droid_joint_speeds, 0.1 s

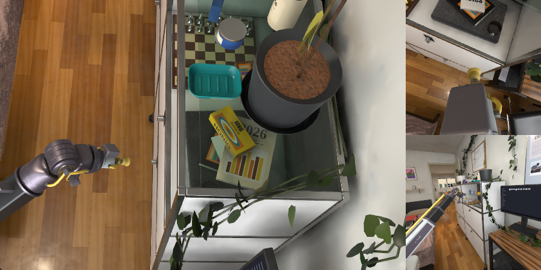R joints -29 123 106 136 -11 -72 -13, 727 333 551, 76 21 -62, 49 -81 32, 40. Torso joints 271. Camera 734 -143 1782, 14 41 -90, 99 -2 14

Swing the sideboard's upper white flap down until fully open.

[0.00, -0.04, -0.011, -0.010, 0.00, 0.03, 0.00, 0.00, -0.102]
